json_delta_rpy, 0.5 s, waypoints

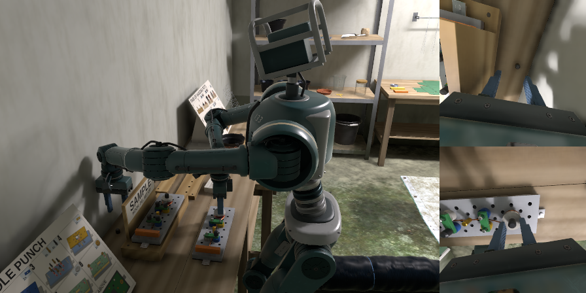R 261 -39 54, 0 -1 -100, 16 -99 1, 29. L 595 92 104, 0 1 -100, 100 0 0, 48. Base. Camera 50 1036 781, 17 -90 -40, -98 -18 -2

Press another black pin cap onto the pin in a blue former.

{"right": {"position": {"x": 0.0, "y": 0.0, "z": 20.0}, "rotation": {"roll": -0.2, "pitch": 0.6, "yaw": 0.0}, "grip": 0.29}, "left": {"position": {"x": 0.4, "y": -0.1, "z": 0.6}, "rotation": {"roll": 0.0, "pitch": 0.0, "yaw": -0.2}}, "base": {"forward": 0.6, "left": 0.0, "turn_left": 0.0}}
